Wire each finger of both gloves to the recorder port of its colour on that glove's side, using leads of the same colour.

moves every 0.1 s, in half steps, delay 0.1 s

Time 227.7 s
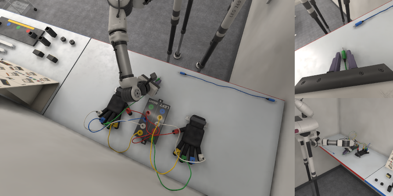C573 R502669325550566556575500434021e466594374

hold
R500500500500500500479
hold
hold
hold
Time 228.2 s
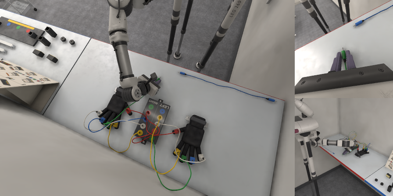C573 R502669325550566556575500434011e466595374

hold
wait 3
R500476500496500506500
R500450498487500511500e497448522
R498426494479500517500e498420536
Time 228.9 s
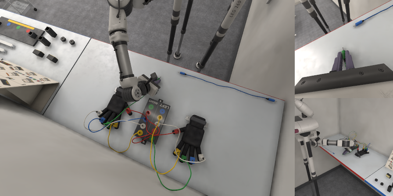C573 R502668325549567556575500434011e466593375

R497418488475502520500
R495422478472502524500
R494434470472502526500
R492450461472502526500
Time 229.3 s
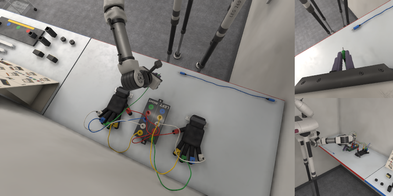C573 R501653322538582543574500433011e466577382

R493462455472502526500e507466514
R491472451472502526500e501488510
R491476449470502526500
R491476447470502526500e502490504
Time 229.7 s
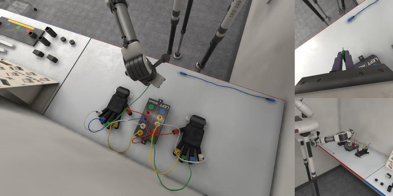C573 R500644314522594525573501432011e467570385

R491474449470502526500e502496502
R489474449472502526500e502494500
R489476449472502526500e502496496
R491478449472502528500e500500494
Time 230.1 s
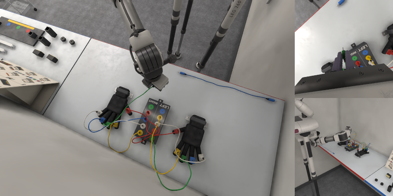C573 R498639304504600505572500431011e468568386

R491482451472502528500e500502492
R491488455472502528500e500504492
R488494459472502528500e496514494
R490506465472502528500
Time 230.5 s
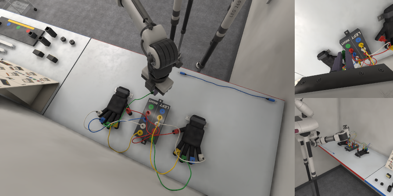C573 R496635294485598486571501429011e468568384

R490516471472502528500
R489528477472500528500
R491538483472500528500
R491550487474500526500
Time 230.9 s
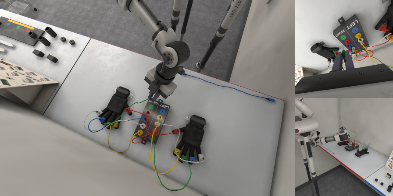C573 R494638288466588468570501428011e468570382

R493558490476500525500e497528478
R494556494483500517500e497530480
R498546498e497528486
R500528500498500502500e496520494
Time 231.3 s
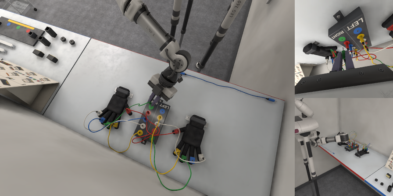C573 R492649285452575455569501428011e467575378

R500514500
R500504500
hold
hold
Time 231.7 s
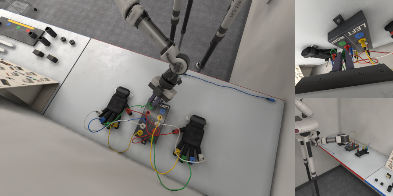C573 R492653285452574454569500428011e467578377

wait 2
R500510500498500502500
R500518500
R502518500
R500512498
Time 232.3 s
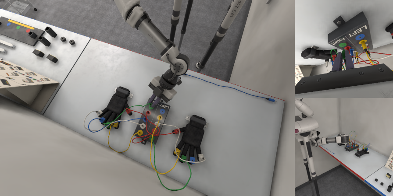C573 R492655285451574453569500428011e466580377

R500512500
R500518500
R500524500e503510490
R500530500
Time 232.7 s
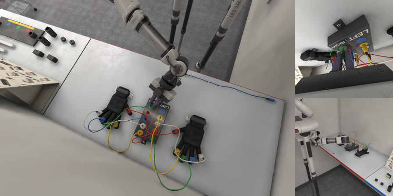C573 R492657285451574453569500428011e466582376

R500532502
R500534502
R500532502
hold
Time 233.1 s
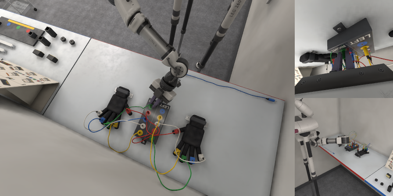C573 R492660285450572452569500428011e466584375

R500516502
R500504502
R500502502
hold
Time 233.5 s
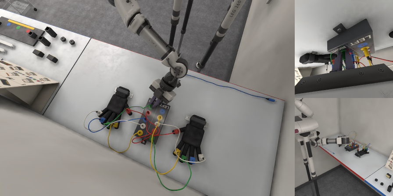C573 R492661285450572452569500428010e466584376

hold
R500502502502500498510
hold
hold
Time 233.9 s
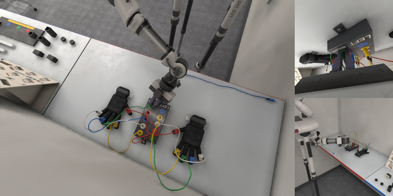C573 R492661285451573453569500428010e466584376

hold
R508492504502498498500
R517472513504492496500e499468518
R526448526508484493500e502446534
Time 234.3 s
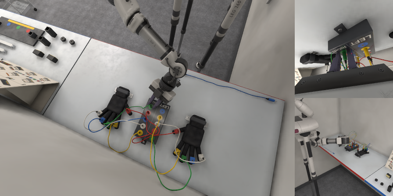C573 R493660286452574453570500428020e466584376

R538432534513476489500e501434554
R542436539515470487500e504438560
R542452537517468487500
R538474532521468487500e501476542
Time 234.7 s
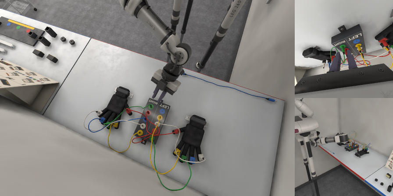C573 R500648292464580453580500440020e466572386

R536488528521468487500e494510534
R534498526521468487500e490524527
R534500528523470489500
R534500528523470491500
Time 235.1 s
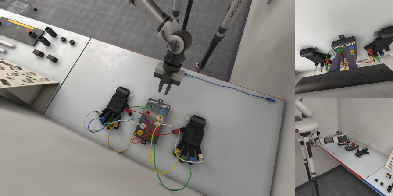C573 R507645298481589458591500459020e466571393

R534500526523468491500
R532500526522468493500
R532498526524468495500
R532498526524468497500
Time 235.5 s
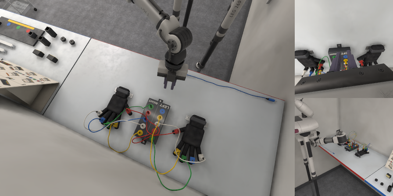C573 R514645304494595470598500481020e466571393

R532500526524468497500e506490472
R532500526524470499500
R532498526524470501500
R532498526524468501500
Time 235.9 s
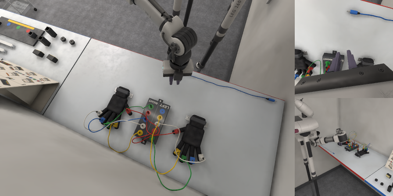C573 R521644309501599486600500503020e467569388

R530498526524468503500
R532500526524470505500
R532500526524470507500
R533498524524468507500
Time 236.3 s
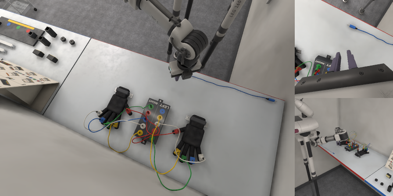C573 R527644315499600503597500525020e469568379

R533498524522468507500e513514445
R533498524521468509500e514524441
R532500526521468511500e522512437
R531498524521470513500
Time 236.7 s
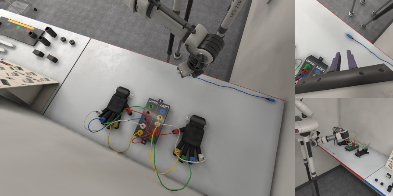C573 R534644320491598517589500546020e472570368

R533498524519470513500
R533498524519468513500
R531500522517468515500
R529504520517470515500
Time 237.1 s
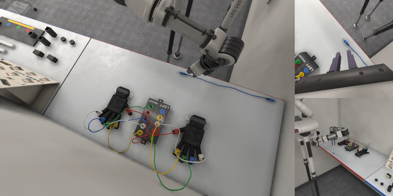C573 R540644325477594527576500565020e479569355

R525512518515470517500
R521522515515472517500e548502439
R515532511513472517500e554498441
R508540504511474517500e555500445
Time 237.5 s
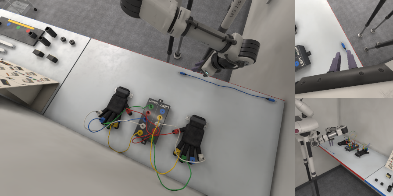C573 R546646329460587530561500579020e488569342

R504550500509474517500e551512447
R500550500509478513500
R500540500505482510500
R500526500504488506500
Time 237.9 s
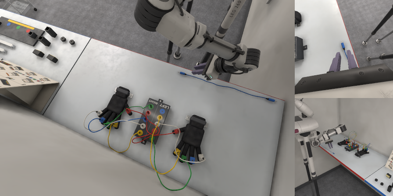C573 R547655330446579528546500589020e499571332

R500514500502494504500
R500506500
R500502500500498500500
hold
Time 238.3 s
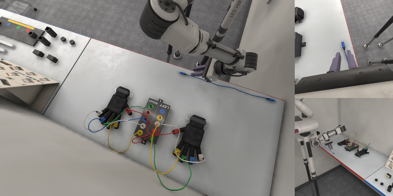C573 R547659330442577526541500591020e502574329

hold
hold
R484508507502498506500
R467516514505496512500
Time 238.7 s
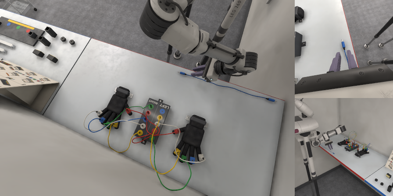C573 R547659330441577526540500592020e502574329

R459524518507494516500
R459528518505494514500e504510494
R467530514503496510500
R475528511504498506500
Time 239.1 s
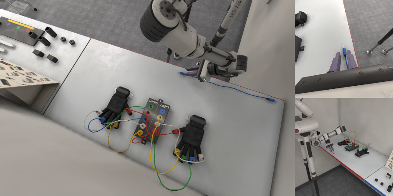C573 R538664333433569526537500593020e502576328

R486528507502500504500
R490526503
R496516502
hold
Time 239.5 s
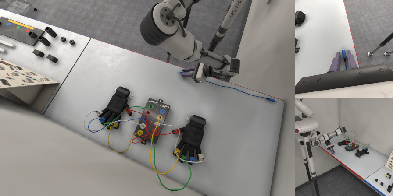C573 R536670334431567527537500593020e502580327

hold
R500500500500500500480
hold
hold
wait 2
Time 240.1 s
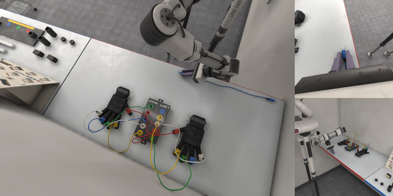C573 R535670334431567527537500593011e502580327

hold
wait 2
R500476500496504494500
R500452500495512486500
R496432496491518479500
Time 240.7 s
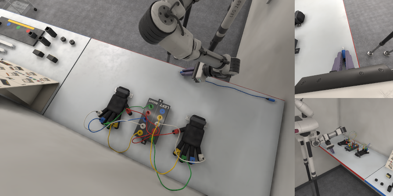C573 R536667334433570527538501592011e501579328

R495428492487520475500e441434579
R489432483486522473500
R485444477484524471500
R478460467482524473500
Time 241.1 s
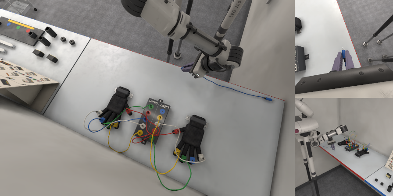C573 R534653332451582529551500586011e489567343

R476474460482522473500e441512581
R475484456482522475500e441540573
R473490454480524475500e450544567
R471492452477524477500
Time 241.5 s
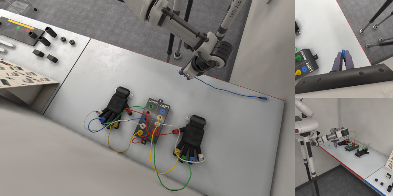C573 R529648324472593523565500576011e477568360

R471490450475522478500
R473490450475522478500
R473490450475522478500
R473490452475522478500
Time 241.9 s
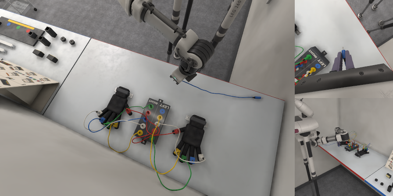C573 R523645314491599510576500565011e469574372

R473490452473522480500e483522549
R473490450473524482500
R473488450471524484500
R473490450471522484500
